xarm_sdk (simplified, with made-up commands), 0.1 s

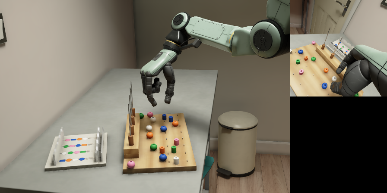R 421 -315 126, -4 17 -98, 97 25 0, 15, tips 20 32 149, 21 80 150, 8 53 90, -14 49 80. Camera 587 813 567, -10 -93 -35, -99 12 -5
arm.set_servo_cartesian([420.6, -314.7, 125.6, 179.9, -10.1, 104.7])
arm.set_gripper_position(112)
arm.move_thumb(19.6, 31.7, 148.6)
arm.move_index(20.6, 79.6, 150.2)
arm.move_middle(8.0, 52.5, 89.7)
arm.move_ring(-13.6, 48.7, 79.7)

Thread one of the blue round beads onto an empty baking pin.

arm.set_servo_cartesian([418.6, -305.7, 104.8, 179.9, -9.9, 104.6])
arm.move_thumb(19.3, 31.8, 148.5)
arm.move_index(20.1, 79.8, 150.4)
arm.move_middle(7.9, 52.5, 90.3)
arm.move_ring(-13.6, 49.0, 78.9)
